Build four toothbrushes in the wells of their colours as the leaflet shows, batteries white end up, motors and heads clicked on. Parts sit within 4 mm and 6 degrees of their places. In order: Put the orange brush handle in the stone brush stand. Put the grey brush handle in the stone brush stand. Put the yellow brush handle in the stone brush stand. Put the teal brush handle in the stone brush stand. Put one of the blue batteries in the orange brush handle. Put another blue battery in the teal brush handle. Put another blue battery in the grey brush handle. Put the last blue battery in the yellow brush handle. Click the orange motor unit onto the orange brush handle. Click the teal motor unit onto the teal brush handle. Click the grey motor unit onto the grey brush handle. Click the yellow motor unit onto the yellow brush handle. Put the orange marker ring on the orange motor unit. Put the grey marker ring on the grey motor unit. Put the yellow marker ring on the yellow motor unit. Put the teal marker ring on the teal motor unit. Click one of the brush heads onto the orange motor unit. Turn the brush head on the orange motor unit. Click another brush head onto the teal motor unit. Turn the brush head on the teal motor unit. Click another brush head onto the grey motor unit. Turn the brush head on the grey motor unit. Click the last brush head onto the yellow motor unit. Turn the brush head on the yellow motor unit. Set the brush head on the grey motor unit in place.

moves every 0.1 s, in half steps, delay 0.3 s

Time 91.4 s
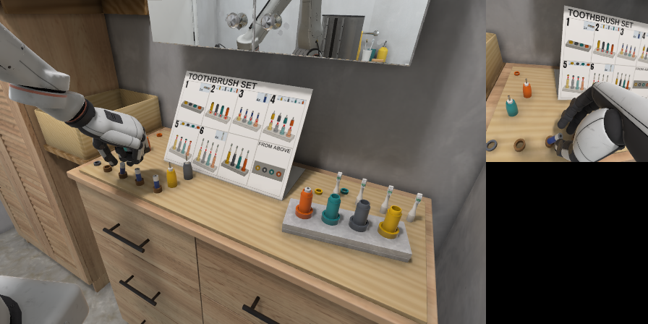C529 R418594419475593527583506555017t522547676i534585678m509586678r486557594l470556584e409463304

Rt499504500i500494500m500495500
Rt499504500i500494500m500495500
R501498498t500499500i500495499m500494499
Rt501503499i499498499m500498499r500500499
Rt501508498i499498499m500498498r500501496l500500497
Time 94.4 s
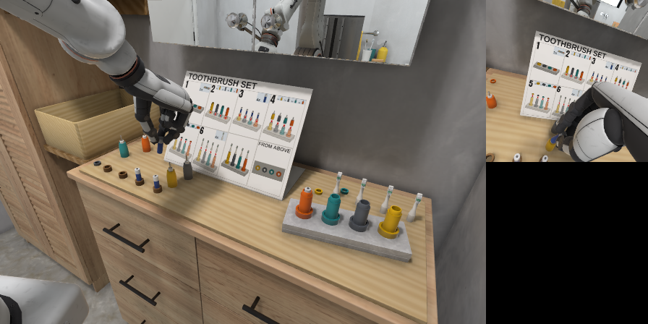C529 R454569407480596519573502568003t522553677i534575678m509578678r485560579l469559572e403464285

R605494466495486487500
R604494464495486487500
R604494464493486487500
R603494466493486489500
R601494467495486489500
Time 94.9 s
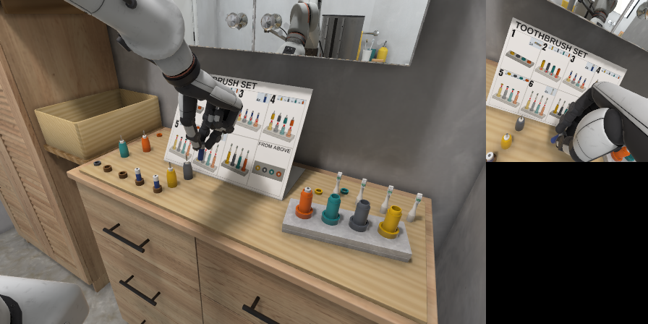C529 R481568397487599512565499576003t522553677i534575678m509578678r485560579l469559572e406463293

R602494464495486489500
R598496465493488489500
R602496464493488489500
R600496465495488489500
R602496464495490489500
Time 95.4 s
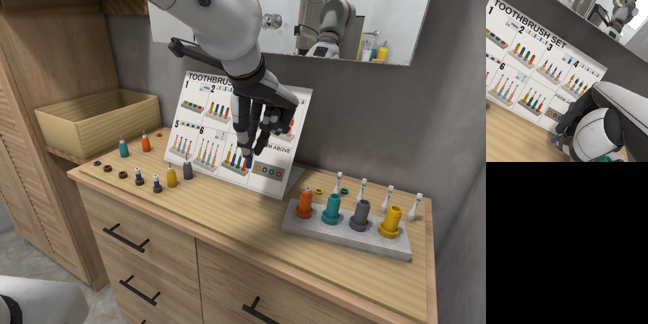C529 R510566387495600505554499584003t522553677i534575678m509578678r485560579l469559572e417464302

R601500467496490491500
R595504468496490493500
R589512468498492492500
R572518474498494492500
R546524484
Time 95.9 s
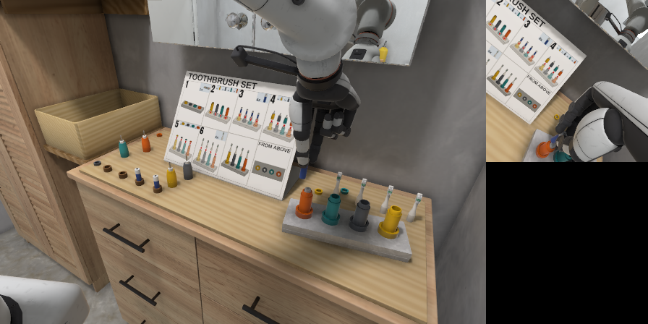C529 R538566377502600500544499590003t522553677i534575678m509578678r485560579l469559572e435468308

R521520493499498496500
R503510497
R498500500
hold
hold
